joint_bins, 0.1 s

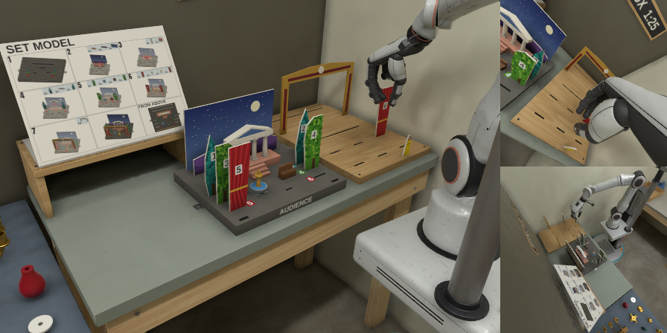R joints 30 -18 129 11 43 -64, 470 -170 1024, -1 -17 -98, 99 10 -3, 21, tips 21 45 177, 34 87 178, 9 87 178, -14 57 94, -30 55 85. Torso joints 456. Base. Camera -344 761 1436, 76 -44 -48, -50 -86 1

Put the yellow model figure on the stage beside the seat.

142 135 125 139 130 106 39 128 128 128 128 128 128 128 128 128 128 128 128 128 128 128 128 128 128 128
